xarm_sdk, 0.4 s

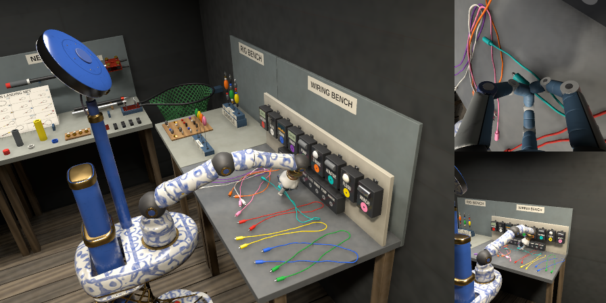R 656 5 860, -6 53 -85, 9 -84 -53, 1, tips 0 -9 130, 9 2 134, -7 1 134. Base. Camera -45 -1334 1930, 28 83 -49, 92 -37 -10
arm.set_servo_cartesian([655.8, 5.3, 860.0, -147.9, -0.1, 6.3])
arm.set_gripper_position(6)
arm.move_thumb(0.0, -8.9, 130.4)
arm.move_index(9.2, 1.7, 133.8)
arm.move_middle(-7.1, 1.5, 134.2)
base.move(0.0, 0.0, 0.0)

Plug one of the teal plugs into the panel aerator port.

arm.set_servo_cartesian([658.0, -32.2, 870.0, -153.0, 1.0, -8.8])
arm.set_gripper_position(0)
arm.move_thumb(0.0, -3.1, 126.8)
arm.move_index(-6.6, -4.0, 121.5)
arm.move_middle(9.9, -5.5, 121.0)
